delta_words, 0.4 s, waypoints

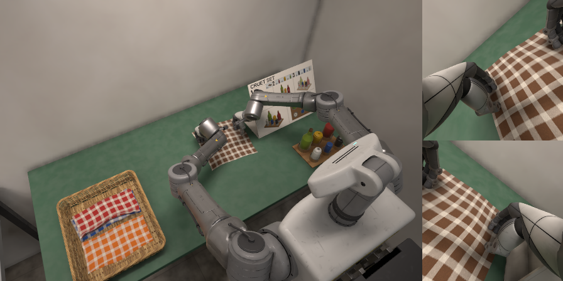R 135 1140 990, 5 99 -10, -42 11 90, 31, tips 15 27 134, 25 75 135, 6 75 135, -12 75 131. L -46 1140 906, 4 99 -10, 42 -11 -90, 31, tips 15 -27 134, 25 -74 135, 7 -75 135, -11 -75 131. Base. Camera 1165, -1 78 63, 100 1 0

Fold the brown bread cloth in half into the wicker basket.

R right 1 down 11 away 1 tipaway 1 close 1t500500500i500499500m500501500r500500500 L down 8 tipaway 0 close 1t500500500i500500501r500499500 B500500500
